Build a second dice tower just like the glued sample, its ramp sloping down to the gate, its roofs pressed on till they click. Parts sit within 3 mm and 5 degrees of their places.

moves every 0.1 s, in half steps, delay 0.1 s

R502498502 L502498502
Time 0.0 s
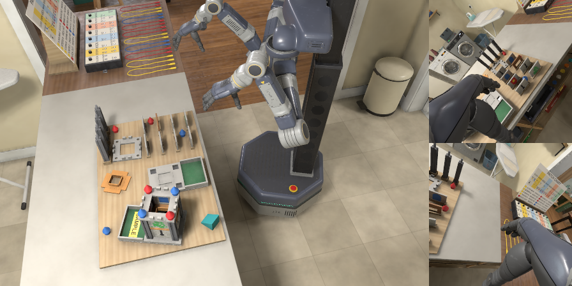C550 R467738583500600500401500517096t515488623i521606624m504606625r487607622l472604602e547741574 L502737494500600500599500483096t515512623i521394624m504394625r487393622l472396602e565749468

R503498509500498502500
R506498517501496506500
R507496533502492514500
R508492552503488523500
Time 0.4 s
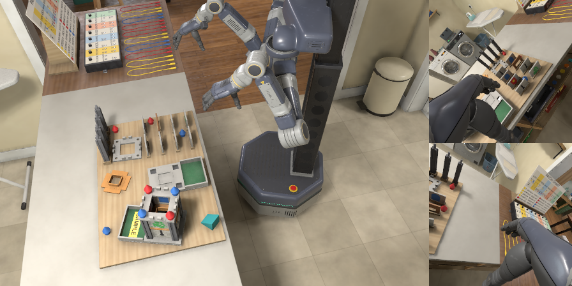C550 R467737586495600501401495513096t515488623i521606624m504606625r487607622l472604602e548744575 L502737494500600500599500483096t515512623i521394624m504394625r487393622l472396602e564749468

R508492568502486527500
R509494576501484531500
R508494578501482533500e505540521
R508492578501482533500
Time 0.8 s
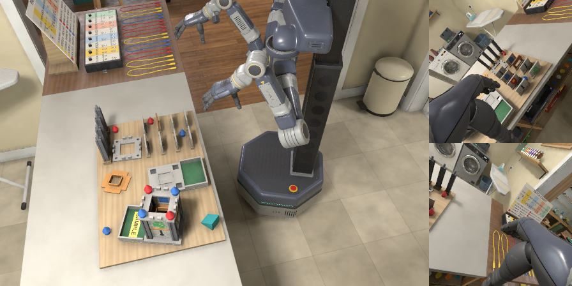C550 R468736602472596500404472501096t515488623i521606624m504606625r487607622l472604602e549753580 L502737494500600500599500483096t515512623i521394624m504394625r487393622l472396602e564749468

R508492578499482532500
R508494580497482532500
R512494585496482530500
R513494591496480530500e452508537
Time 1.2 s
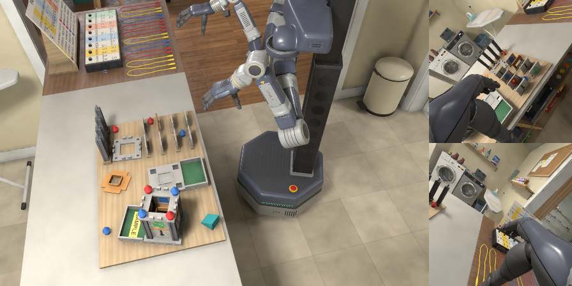C550 R468734619450587493414450489096t515488623i521606624m504606625r487607622l472604602e544760587 L502737494500600500599500483096t515512623i521394624m504394625r487393622l472396602e564749468

R517494600496480524500e428490546
R523494605496480514500
R522494584497482506500
R516496553500488500500
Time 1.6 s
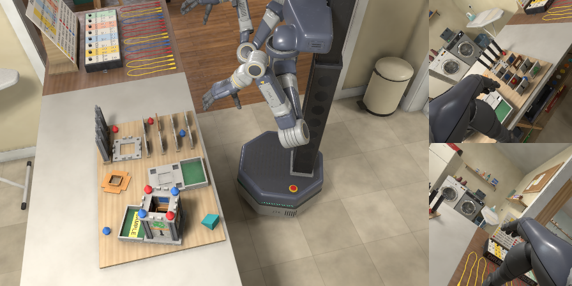C550 R472733641442580483424440478096t515488623i521606624m504606625r487607622l472604602e526756599 L502737494500600500599500483096t515512623i521394624m504394625r487393622l472396602e564749468

R513498532501494496500
R512496526501496496500
R508484538504498501500e484544591
R509494534503496496500e517606654
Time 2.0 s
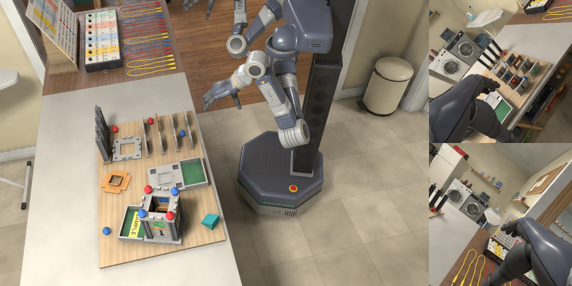C550 R474731647443581484424441474096t515488623i521606624m504606625r487607622l472604602e519757612 L502737493500600500599500483096t515512623i521394624m504394625r487393622l472396602e565749468

R515514522500492490500e529586632
R515512522497492491500e516536581 L503498505
R516498529501494494500e514524595
R519498535503494490500e526524623
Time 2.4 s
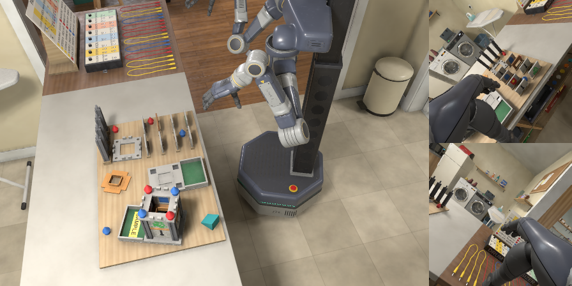C550 R477732652449584482421446470096t515488623i521606624m504606625r487607622l472604602e524770638 L502737494500600500599500483096t515512623i521394624m504394625r487393622l472396602e565749468

R520502541504494486500e534514624
R519502545504492486500e534502610
R523500550504492486500e538494611
R528500559507490483500e548482623
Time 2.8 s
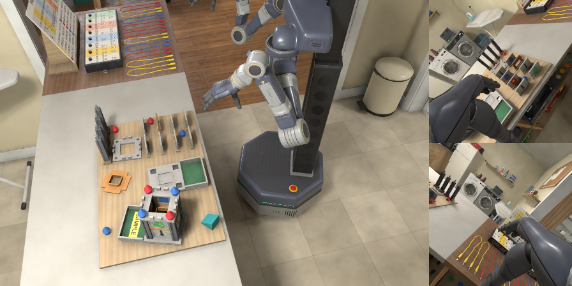C550 R482733663462591483417458462096t515488623i521606624m504606625r487607622l472604602e531771664 L502737494500600500599500483096t515512623i521394624m504394625r487393622l472396602e565749468

R532500568510488477500e560468626
R539500579512488475500e570454624
R541502587514486474500e579442617
R541502587514486472500e580434601
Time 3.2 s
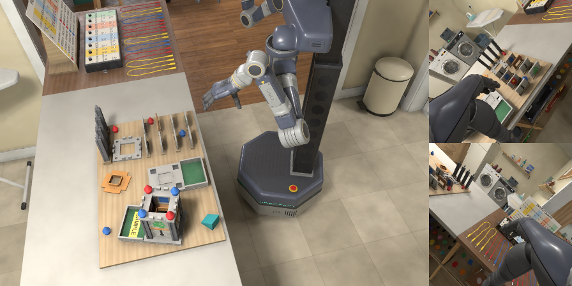C550 R490734679479597489416476452096t515488623i521606624m504606625r487607622l472604602e546761691 L502737494500600500599500483096t515512623i521394624m504394625r487393622l472396602e565750468

R540502581514488474500e573432582
R535502566513490480500e560440560
R526500553511492483500e546450541
R519498535508494489500e531462525
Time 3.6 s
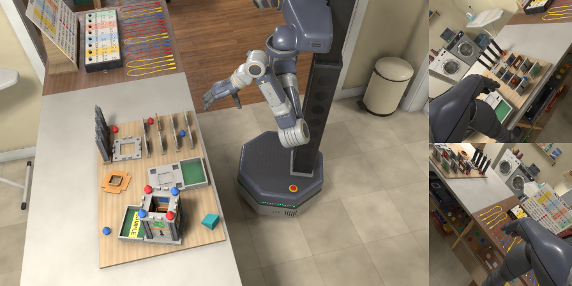C550 R498735694497600497418496444096t515488623i521606624m504606625r487607622l472604602e559748705 L502737494500600500599500483096t515512623i521394624m504394625r487393622l472396602e565749468

R513500522507496493500e520476515
Re511488508
R502498502
hold
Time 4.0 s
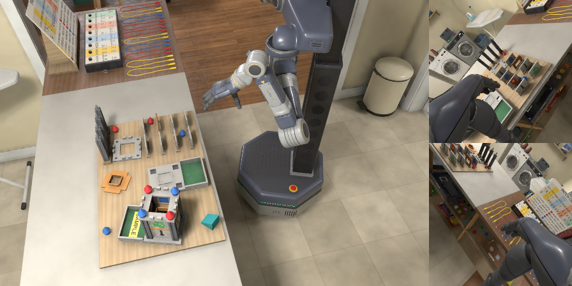C550 R499735697500600500418500442096t515488623i521606624m504606625r487607622l472604602e562744707 L502737494500600500599500483096t515512623i521394624m504394625r487393622l472396602e565749468

hold
hold
hold
R504500499
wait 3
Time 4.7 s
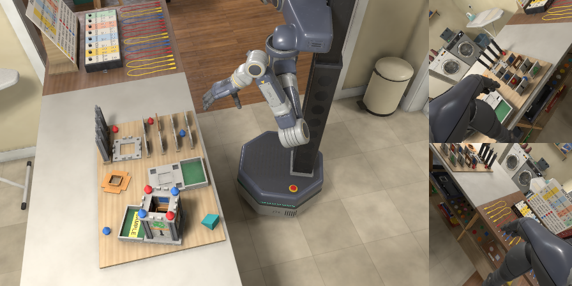C550 R499735697500600500418500442096t515488623i521606624m504606625r487607622l472604602e562744707 L502737494500600500599500483096t515512623i521394624m504394625r487393622l472396602e565749468

hold
Ri501500500m501500500r500484501l500495502
Ri502500500r500456492l502471507
Ri502500500m502500500r502439465l506443491
Rr503455448l507443463
Rl504470455
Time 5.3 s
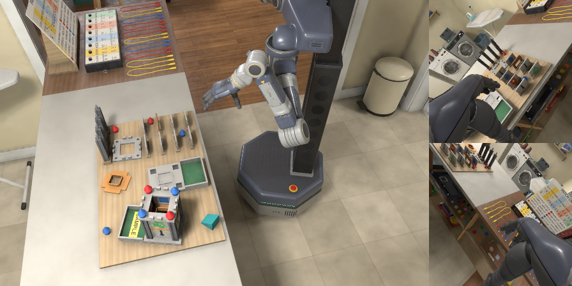C550 R499735697500600500418500442096t515488623i523606624m506606625r489548599l476555602e562744707 L502737494500600500599500483096t515512623i521394624m504394625r487393622l472396602e565749468

Rl500494469
Rl500500491
Rr500500496l501500496
B500503502
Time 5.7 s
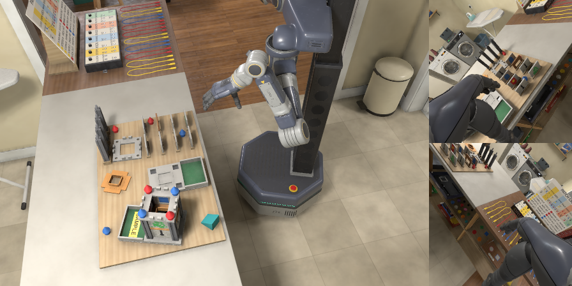C550 R499735697500600500418500442096t515488623i523606624m506606625r490540569l479538562e562744707 L502737494500600500599500483096t515512623i521394624m504394625r487393622l472396602e565749468

B500510507
B499519513
B498528519
R502494488 B498536525
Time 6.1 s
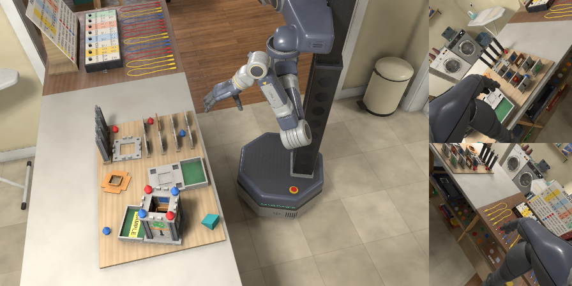C550 R495735690500600499420500440096t515488623i523606624m506606625r490540567l479539560e557744698 L504736487500600499599500486096t515512623i521394624m504394625r487393622l472396602e568749460

B497544530
B496550534
B496555538
B496559541
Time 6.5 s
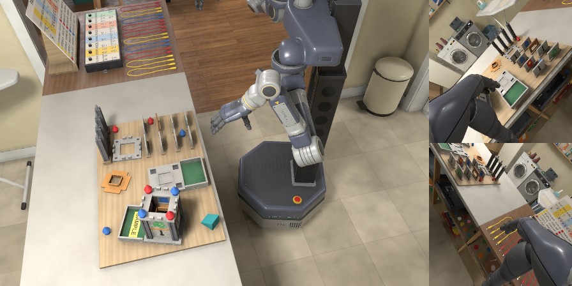C550 R482735655500600500427500431096t515488623i523606624m506606625r490540567l479539560e544744673 L514737454500600500600500497096t515512623i521394624m504394625r487393622l472396602e579749437

B495563544
B494566546
B494568547
B495568547
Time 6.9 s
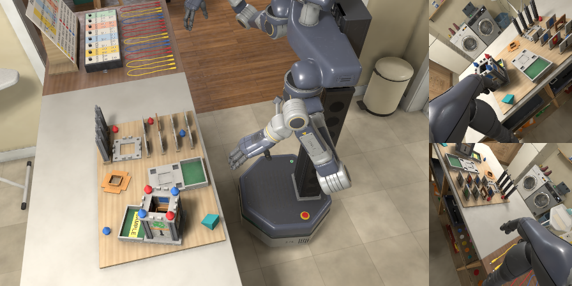C550 R473735616500600500436500423096t515488623i523606624m506606625r490540567l479539560e530744637 L528737421500600500600500509096t515512623i521394624m504394625r487393622l472396602e598749409

B495567546
B495565545
B495562543
B495558541
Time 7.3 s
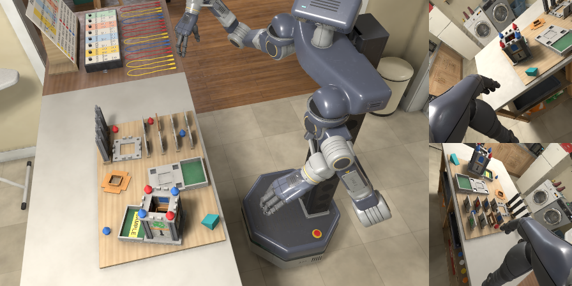C550 R468734570500600500448500415096t515488623i523606624m506606625r490540567l479539560e521744600 L550737385500600500597500523096t515512623i521394624m504394625r487393622l472396602e620749383

B496553537
B497547533
B497540528
B498533523
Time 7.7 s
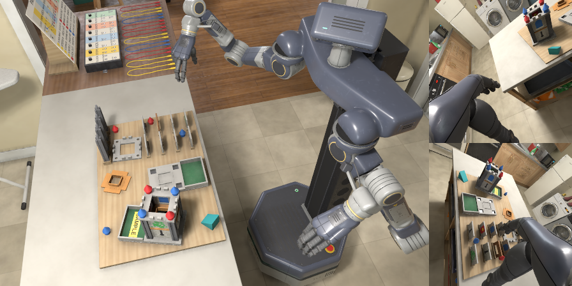C550 R469734534500600500457500409096t515488623i523606624m506606625r490540567l479539560e518744572 L571737359500600501594500534096t515512623i521394624m504394625r487393622l472396602e639749366

B499525517
B499517511
B499508505
hold
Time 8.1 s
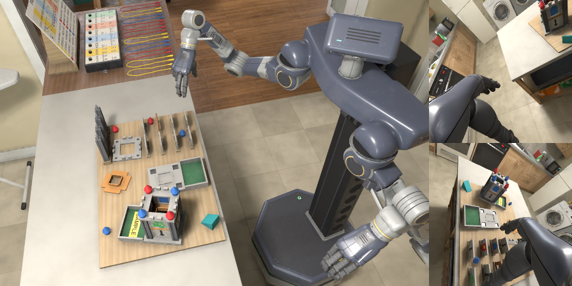C550 R470734519500600500462500408096t515488623i523606624m506606625r490540567l479539560e518744561 L580737349500600500592500538096t515512623i521394624m504394625r487393622l472396602e647749361

hold
hold
hold
hold
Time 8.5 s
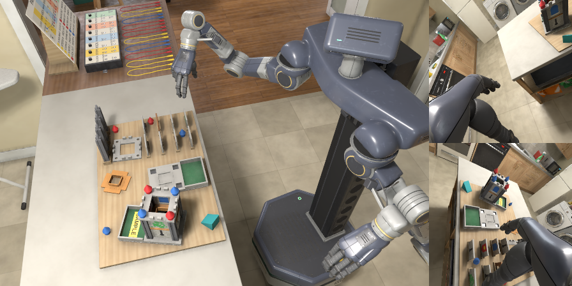C550 R470735520500600500462500408096t515488623i523606624m506606625r490540567l479539560e518744562 L580737350500600500592500538096t515512623i521394624m504394625r487393622l472396602e647749361

R505492491t500505501i500491501m500494500
R507492479500502500500t500512501i500485501m500488500e499488506
R509502453t500512501i501487500m500488500e508482517
R515514429500504500500t500513500i501489500m500488500e513480522
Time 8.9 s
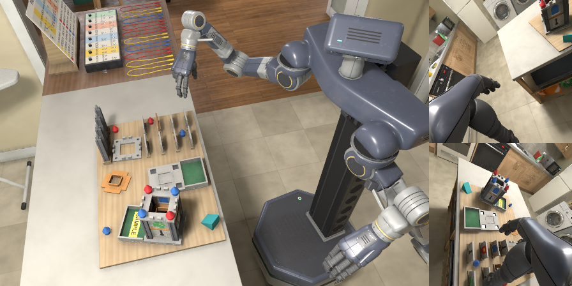C550 R470734516500600500461500408084t515497624i523593625m506597625r490540567l479539560e518742563 L580737349500600500592500538096t515512623i521394624m504394625r487393622l472396602e647749361

R519526412500506500500t500512500i500495500m500488500e511476520
R521534404498506502500t500506500i500495500m500495500e505486509
R521538402498506502500t500504500i500497500m500495500e488506486
R521540402498506500500t500510500i500494500m500496500r500501498l500500499e474516470
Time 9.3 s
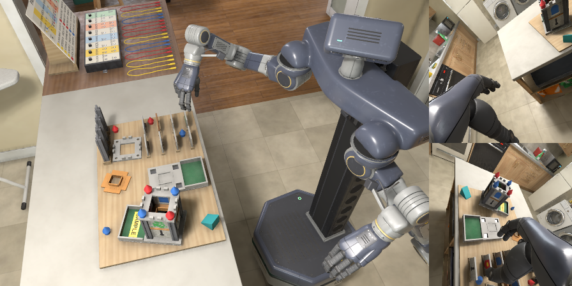C550 R475741494500600501457501410061t515508624i524584625m506586625r490540567l479539560e518740564 L580737349500600500592500538096t515512623i521394624m504394625r487393622l472396602e647749361

R519542402498504500500t500502500i500499500m500498500r500500499e471516465
R519542404498504502500
R520542406500506502500r500500501e467524449
R522542406500506500500l500500501e466524442
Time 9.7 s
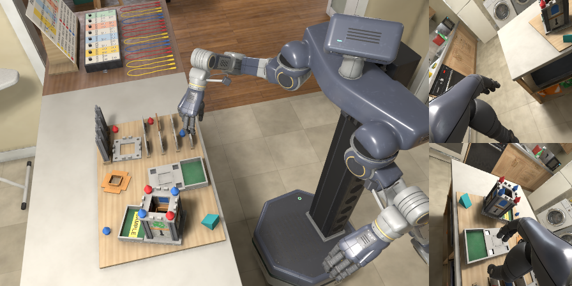C550 R478750475500600500454500411057t515511624i524583625m506583625r490540566l479539559e511743555 L580737349500600500592500538096t515512623i521394624m504394625r487393622l472396602e647749361

R520542406498506500500
R518544406498504502500
R518544408500504502500
R518544408500506502500
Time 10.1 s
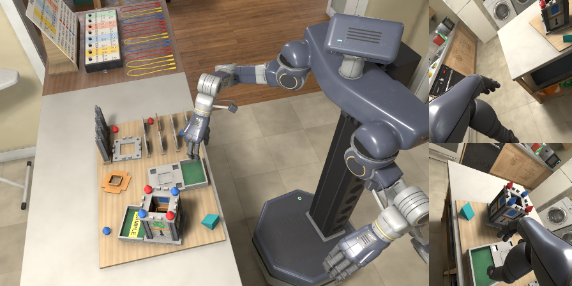C550 R482760453500600500451500413058t515511624i524583625m506584625r490540566l479539560e504747541 L580737349500600500592500538096t515512623i521394624m504394625r487393622l472396602e647749361

R520544408500506502500e474506431
R520546408498506500500e478506430
R518546410498504500500e485508427
R517548412500504502500e489510424
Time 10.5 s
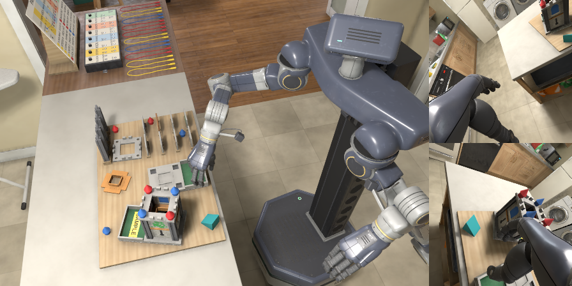C550 R487771430501600500447501415058t515511624i524583625m506584625r490540566l479539560e500748525 L580737349500600500592500538096t515512623i521394624m504394625r487393622l472396602e647749361

R517548416500506502500e493508426
R516546423
R511538439498504500500
R509534457
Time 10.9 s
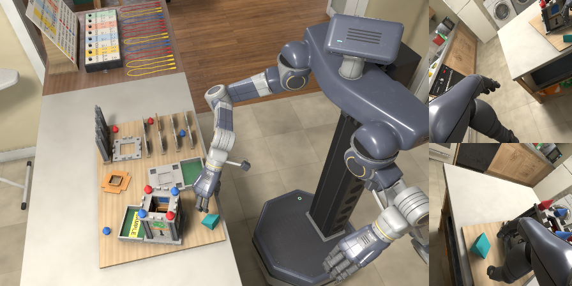C550 R490780414500600501445501417058t515511624i524583625m506584625r490540566l479539560e499750510 L580737349500600500592500538096t515512623i521394624m504394625r487393622l472396602e647749361

R506524477
R501516490
R500508498
hold
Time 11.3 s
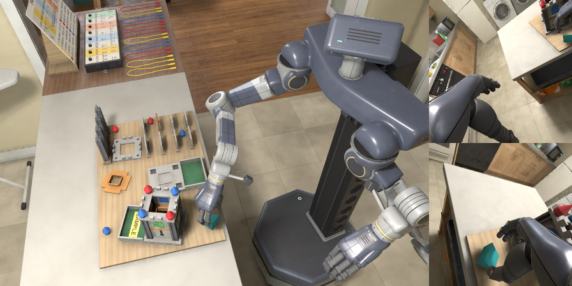C550 R490785409500600500444501417058t515511624i524583625m506584625r490540566l479539560e500752507 L580737349500600500592500538096t515512623i521394624m504394625r487393622l472396602e647749361

hold
hold
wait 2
R499498506
hold
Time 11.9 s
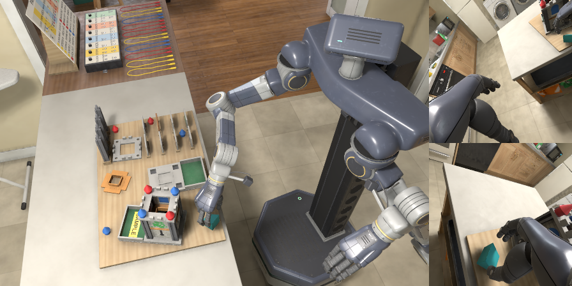C550 R490785409500600500444500417058t515511624i524583625m506584625r490540566l479539560e500752508 L580737349500600500592500538096t515512623i521394624m504394625r487393622l472396602e647749361

hold
hold
R500512502
R500526502
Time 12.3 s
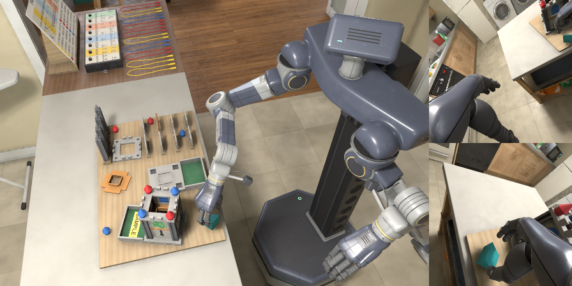C550 R490786409500600500444500417058t515511624i524583625m506584625r490540566l479539560e500753508 L580737349500600500592500538096t515512623i521394624m504394625r487393622l472396602e647749361

R499538504
R501544504e509516509
R499536504500500502500
R499522504
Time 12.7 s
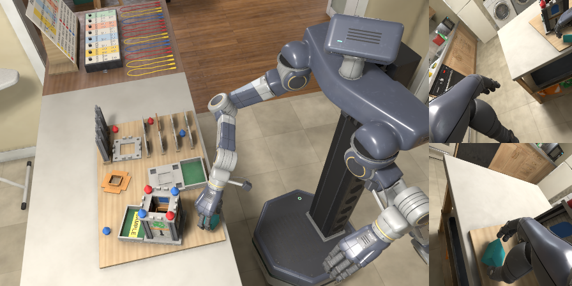C550 R490795409500600500444500417058t515511624i524583625m506584625r490540566l479539560e502756509 L580737349500600500592500538096t515512623i521394624m504394625r487393622l472396602e647749361

R502510502
hold
hold
Rt500504500i500496500m500496500
Rt500505500i500495500m500495500
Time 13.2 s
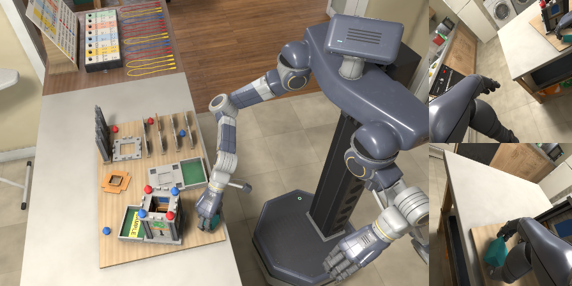C550 R490796409500600500444500417057t515511624i524583625m506583625r490540566l479539560e503757509 L580737349500600500592500538096t515512623i521394624m504394625r487393622l472396602e647749361

Rt500505500i500495500m500495500
Rt500504500i500495500m500495500
Rt500504500i500495500m500495500
Rt500504500i500495500m500495500
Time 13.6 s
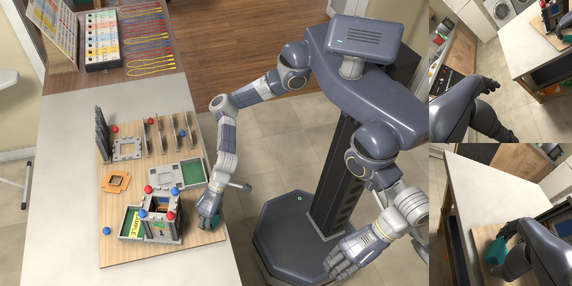C550 R490796409500600500444500417043t515517624i524575625m506576625r490540566l479539560e503757509 L580737349500600500592500538096t515512623i521394624m504394625r487393622l472396602e647749361

Rt500504500i500495500m500495500
Rt500501500i500499500m500499500
Rt500505499i499498499m500498499r500500499l500500499
Rt501510498i499497499m500497498r500500497l501500497
Rt501512498i499495499m500495498
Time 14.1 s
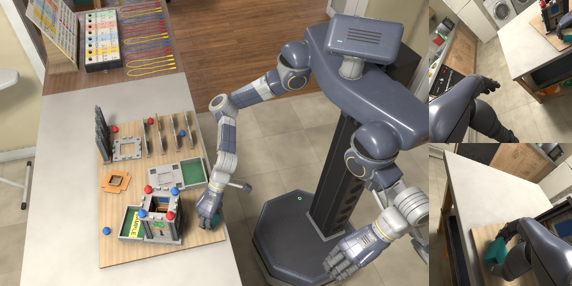C550 R490796409500600500444500417040t515518624i523574625m506574625r490540565l479539559e503757509 L580737349500600500592500538096t515512623i521394624m504394625r487393622l472396602e647749361

Rr500500497l501501497
Rt500511498i500494499m500494499r500500497l501500497
Rr500500497l500500498
Rr500500497l500500498
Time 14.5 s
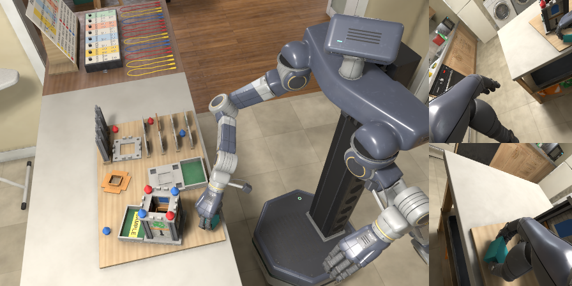C550 R490797409500600500444500417040t515519624i524574625m506574625r491540562l480539555e503757509 L580737349500600500592500538096t515512623i521394624m504394625r487393622l472396602e647749361

R502496502
R502484502r500500497l500501498
R500468502
R500442502
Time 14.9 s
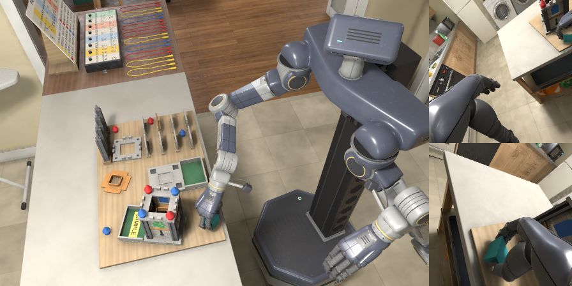C550 R490794410500600500444500417040t515519624i524574625m506573625r491540558l479540553e502756509 L580737349500600500592500538096t515512623i521394624m504394625r487393622l472396602e647749361

R499418504500502500500r499501499l500501498
R497402506500506500500e474448486
R495396509500510500500
R490394513500514500500r500501499l500501500
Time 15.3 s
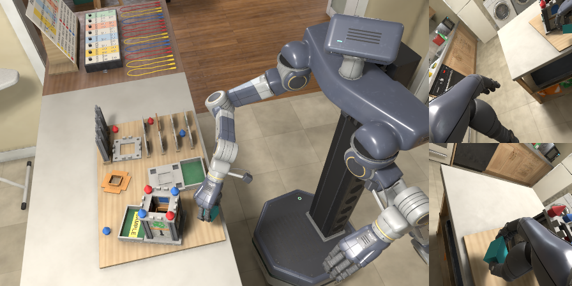C550 R489773410499600500440500420040t515519624i524574625m506573625r490541557l478541551e497746506 L580737349500600500592500538096t515512623i521394624m504394625r487393622l472396602e647749361

R485396518502522500500
R480408523502530500500e483444479
R476424527502534500500r500502499e486448484
R474444526502536498500e490458488
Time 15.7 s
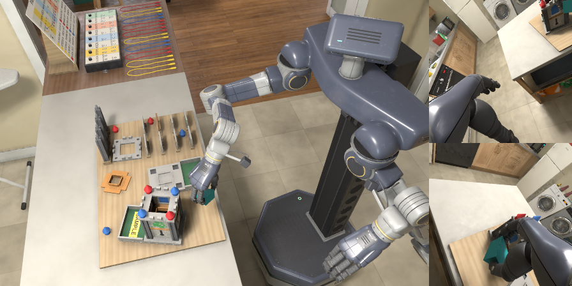C550 R485755414499600501427500432040t515519624i524573625m506573625r490542556l478542551e493734503 L580737349500600500592500538096t515512623i521394624m504394625r487393622l472396602e647749361

R474462526502536498500e493468491
R473476528502536500500
R473486528502536500500
R475494529502536500500
